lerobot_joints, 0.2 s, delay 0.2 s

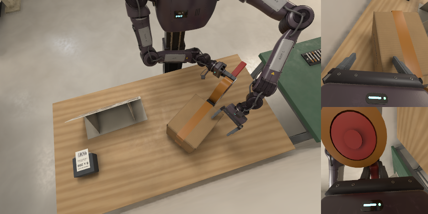R joints 21 0 -101 81 58 -11 -51, 364 251 270, 78 63 0, -18 23 -96, 22. L joints 83 41 -114 78 -25 17 73, 602 127 216, 26 -58 -78, -88 -47 6, 110. Torso joints 916. Base. Camera 797 -213 1069, -38 3 -92, 15 99 -3
{"right_j1.pos": 21.2, "right_j2.pos": -0.2, "right_j3.pos": -101.1, "right_j4.pos": 80.6, "right_j5.pos": 58.1, "right_j6.pos": -11.5, "right_j7.pos": -51.1, "right_grip.pos": 20, "left_j1.pos": 82.6, "left_j2.pos": 41.1, "left_j3.pos": -113.8, "left_j4.pos": 77.8, "left_j5.pos": -25.2, "left_j6.pos": 17.5, "left_j7.pos": 72.8, "left_grip.pos": 100, "t1.pos": 916.3, "forward.pos": 0.0, "left.pos": 0.0, "turn_left.pos": 0.0}

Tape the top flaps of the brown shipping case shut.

{"right_j1.pos": 21.8, "right_j2.pos": 0.1, "right_j3.pos": -100.8, "right_j4.pos": 80.7, "right_j5.pos": 57.6, "right_j6.pos": -11.9, "right_j7.pos": -51.5, "right_grip.pos": 0, "left_j1.pos": 81.7, "left_j2.pos": 40.6, "left_j3.pos": -114.5, "left_j4.pos": 77.8, "left_j5.pos": -24.0, "left_j6.pos": 13.7, "left_j7.pos": 71.9, "left_grip.pos": 100, "t1.pos": 915.6, "forward.pos": 0.0, "left.pos": 0.0, "turn_left.pos": 0.0}
